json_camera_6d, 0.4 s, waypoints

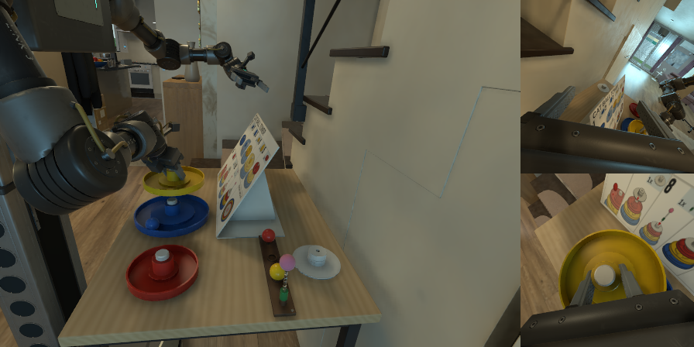R -266 2 828, 14 53 84, 95 18 -27, 42. L -26 -334 1009, 43 58 -70, -82 -7 -56, 110. Camera 459, 6 -92 -40
{"right": {"position": [-0.266, 0.002, 0.828], "rotation": [0.294, -0.828, 0.476, 0.946, 0.181, -0.270], "gripper": 0.042}, "left": {"position": [-0.026, -0.334, 1.009], "rotation": [0.375, -0.813, -0.446, -0.823, -0.071, -0.563], "gripper": 0.110}}

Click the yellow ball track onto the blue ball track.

{"right": {"position": [-0.258, 0.032, 0.774], "rotation": [0.344, -0.818, 0.461, 0.923, 0.204, -0.326], "gripper": 0.032}, "left": {"position": [-0.027, -0.334, 1.009], "rotation": [0.375, -0.812, -0.447, -0.823, -0.070, -0.564], "gripper": 0.110}}
